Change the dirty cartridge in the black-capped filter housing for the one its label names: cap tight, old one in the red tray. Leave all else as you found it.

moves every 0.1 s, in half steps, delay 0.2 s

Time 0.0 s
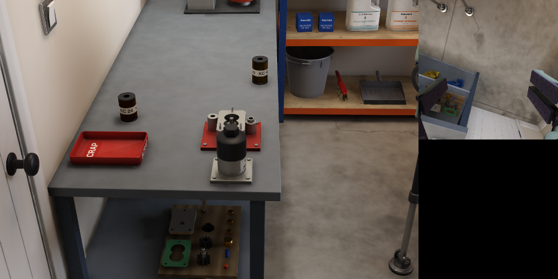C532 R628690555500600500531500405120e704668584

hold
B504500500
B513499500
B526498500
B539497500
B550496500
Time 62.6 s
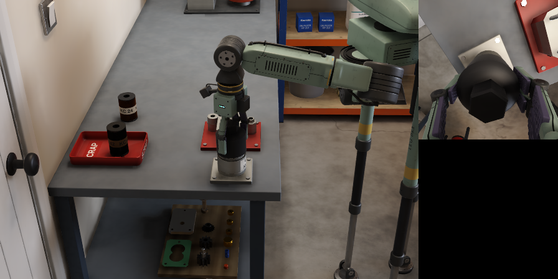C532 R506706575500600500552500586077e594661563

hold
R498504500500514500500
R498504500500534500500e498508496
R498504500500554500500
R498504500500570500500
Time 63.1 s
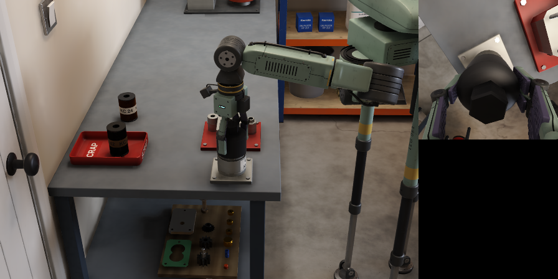C532 R506706575500600500553500585076e594662563

R498504500498586500500
R498504500498598500500e489532487
R498504500498604500500
R498504500500608500500e489532489
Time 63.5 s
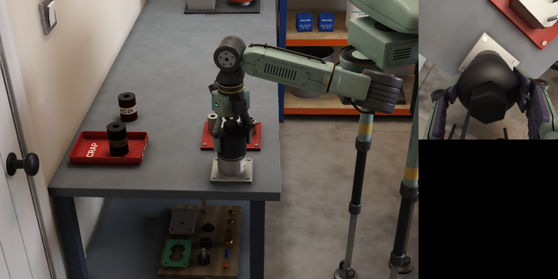C532 R506706575500600500588500548076e592667560

R498504500500608500500e493522493
R498504500500606500500e500504498
R500504500500604500500e498506498
R500504500498606500500e500506498
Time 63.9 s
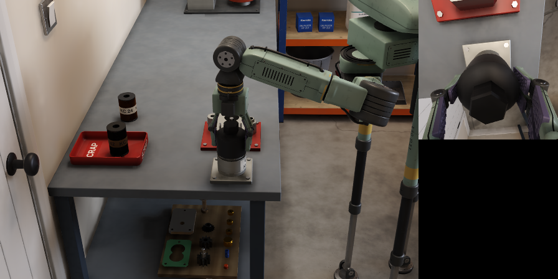C532 R506706575500600500596500472076e590673558

R500504500498604500500e500500500
R498504500500606500500e500502500
R498504500500606500500e502496502
R500504500498606500500e500504498
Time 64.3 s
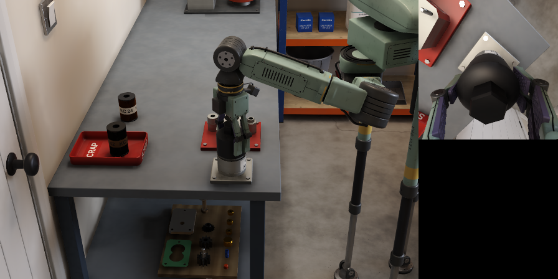C532 R506706575500600500549500413076e590673558

R500504500498606500500e502496500
R500504500498606500500e500498500
R498504500498606500500e498506498
R500504500498604500500e500500500
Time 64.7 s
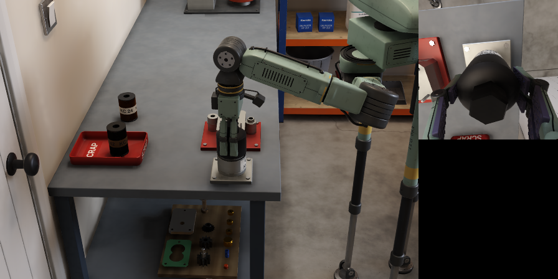C532 R506706575500600500474500404076e590673558

R500504500498604500500e500502500
R500504500498606500500e504494502
R498504500498604500500e502500500
R498504500498604500500e502500500
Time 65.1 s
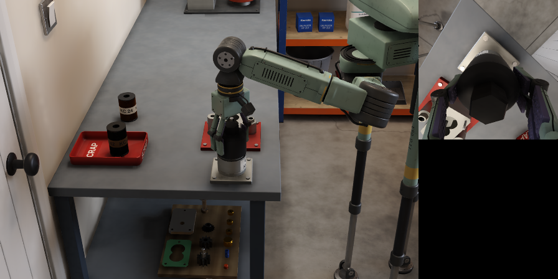C532 R506706575500600501413500451076e590673558

R500504500498604500500e504496502
R500504500498604500500e500508498
R500504500500602500500e502500500
R498504500500604500500e502504498
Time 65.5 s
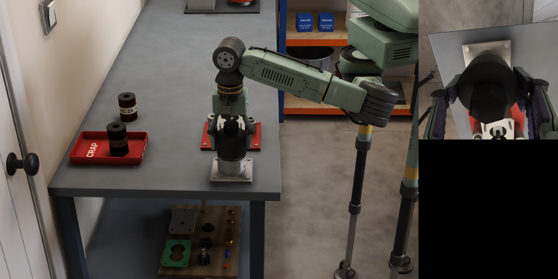C532 R506706575500600500404500527076e590672558

R498504500500606500500e500510496
R498504500500602500500e502500500
R498504500500584500500e502500500
R498504500500562500500
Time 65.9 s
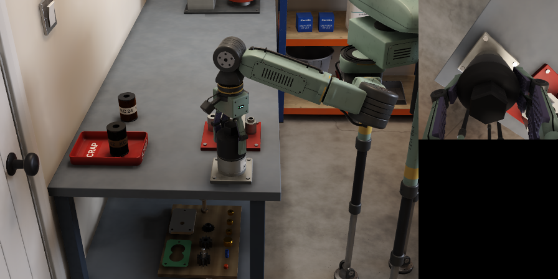C532 R506707575500600500442500581076e590674558

R498504500500534500500
hold
hold
R500500500500500500500
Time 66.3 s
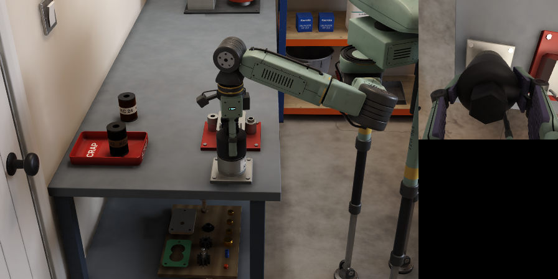C532 R506707575500600500495500600076e590675558

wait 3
R498502500500498500510
R498504500
R498504500500498500500
R498504500500492500500
R498504500500474500500
R498504500500452500500e506486503
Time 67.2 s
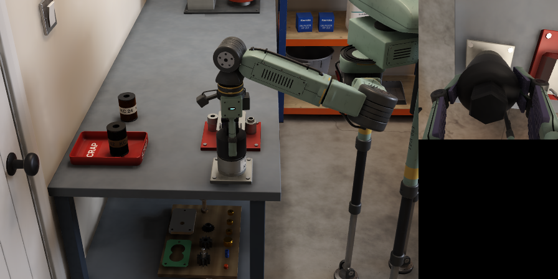C532 R506707575500600500495500600076e589675558

R500502500500426500500
R502498500500404500500e513468511
R500500500500396500500
R500498500500394502500e513462515
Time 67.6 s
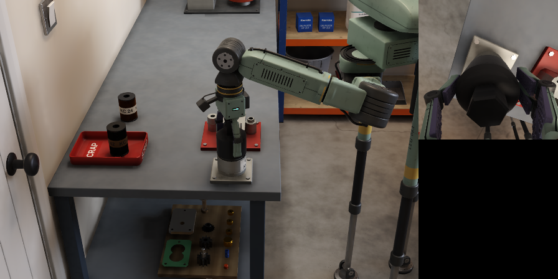C532 R505707575500600500461500592087e590673558

R500498500500396502500
R502498500500394500500e505486506
R500500500502394500500
R498500500502394500500e500504498
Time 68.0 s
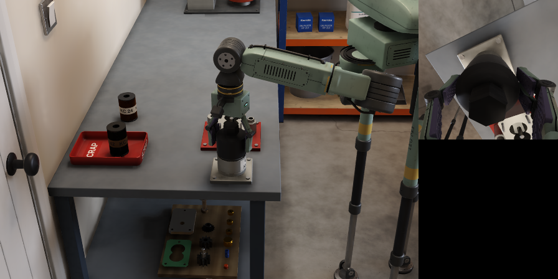C532 R505707575500600500408500538087e593665561

R500500500500394500500
R500500500500396500500e502498500
R500500500500394500500e502498500
R500500500500394500500e500504498
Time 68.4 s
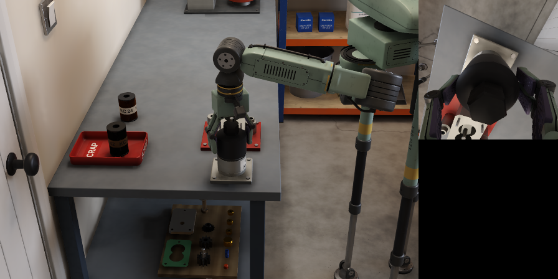C532 R505707575500600500408500461087e593664561

R500500500500396500500
R500500500500396500500e500502500
R500498500500394500500e500504498
R500500500500394500500e498504498
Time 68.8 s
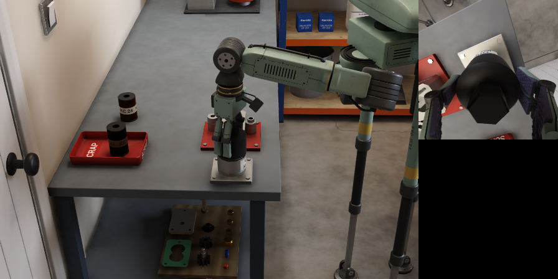C532 R505707575500600500463500407087e593664562

R500498500500392500500e500500500
R500500502500394502500
R500500500500396502500e502500500
R500500500500398500500
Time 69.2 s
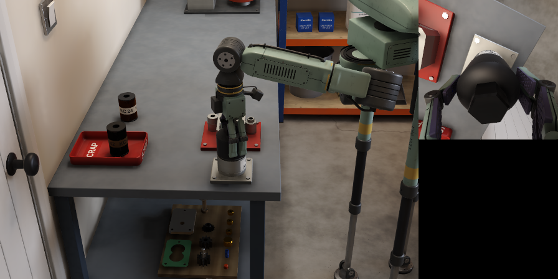C532 R506707575500600500541500409087e593664561

R500500500502414500500e496508496
R500498500500440500477
R500500498500466500500
R500500500500488500500
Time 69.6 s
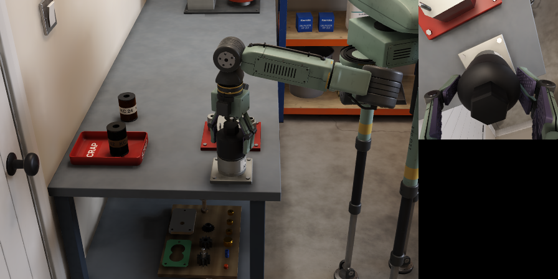C532 R506707575500600500591500458087e593664562

hold
R498502500500504500500
R500502500500524500500
R500502500500548500500
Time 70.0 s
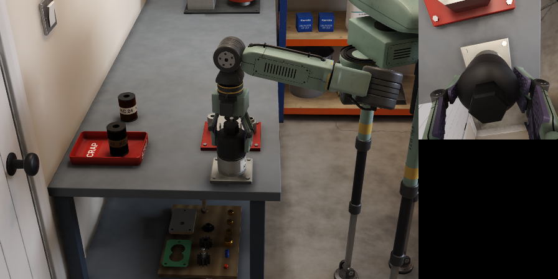C532 R506706575500600500596500473077e593664562

R500502500500576500500
R500502500500598500500
R500502500500608500500e489532489
R500502500500608500500
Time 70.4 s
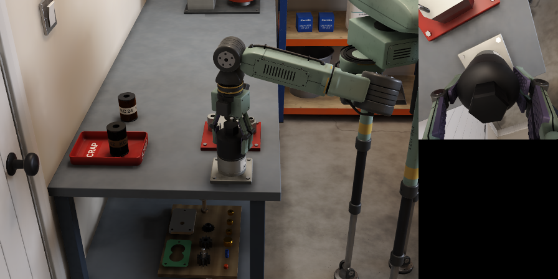C532 R506706575500600500587500451076e592668560

R500502500500606500500e498506498
R500502500500606500500e500500500
R500502500500606500500e500498500
R500502500500608500500e500500500
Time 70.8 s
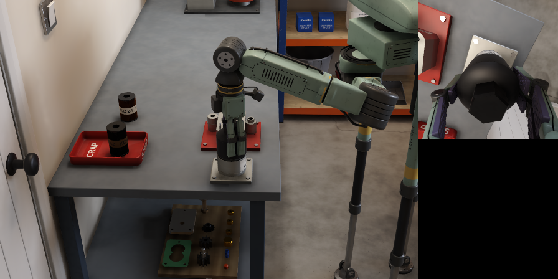C532 R506707575500600500516500401076e590673558

R500502500500608500500e498506498
R500502500498608500500e500500500
R498502500498608500500e498502500
R498502500498606500500e502494502
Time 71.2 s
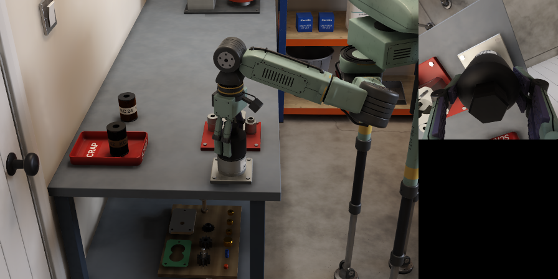C532 R506707575500600500441500419076e590673558

R498502500498608500500e500498500
R498502500498606500500e502494502
R498502500500608500500e502496502
R498502500500606500500
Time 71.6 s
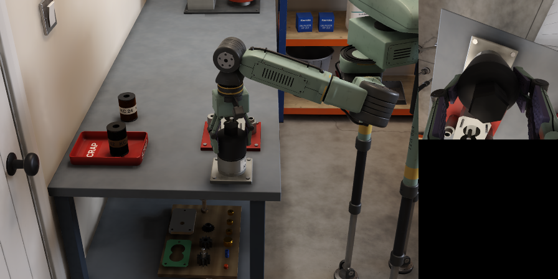C532 R506707575500600500401500486076e590673558

R498502500500608500500e500504498
R498502500500606500500e502498500
R498502500500608500500e498506498
R498502500500604500500e500496502
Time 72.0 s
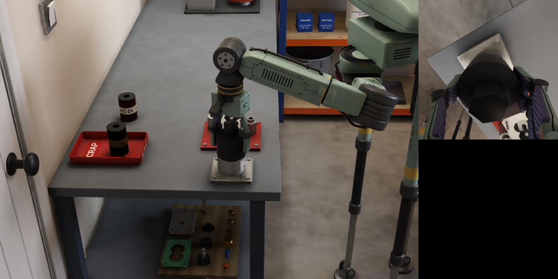C532 R506707575500600500421500561076e590674558

R498502500500586500500
R498502500500564500500e498508498
R498502500500534500500
hold
